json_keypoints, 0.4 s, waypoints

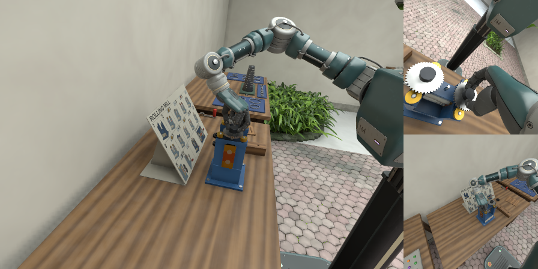R 481 -84 1011, -1 0 -100, -98 20 1, 21, tips 10 30 123, 25 64 124, 8 68 125, -10 43 56, -22 42 51. Base. Camera 533 618 1362, 7 -87 -49, -99 -12 8
{"arm": {"points": [482.3, -84.1, 1130.9, 501.4, -88.0, 1010.8, 461.4, -79.7, 1011.1], "thumb": [9.6, 29.9, 123.2], "index": [24.6, 63.7, 124.4], "middle": [8.0, 67.7, 125.0], "ring": [-10.0, 43.3, 55.8], "little": [-21.8, 41.9, 51.0]}, "base": [0.0, 0.0, 0.000]}

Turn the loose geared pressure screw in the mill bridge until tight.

{"arm": {"points": [481.0, -82.0, 1130.9, 492.6, -87.2, 1010.9, 470.0, -75.5, 1010.9], "thumb": [23.0, 65.2, 107.1], "index": [21.1, 48.6, 119.4], "middle": [5.6, 47.6, 116.4], "ring": [-10.4, 42.9, 55.9], "little": [-21.1, 41.2, 51.6]}, "base": [0.0, 0.1, 0.001]}
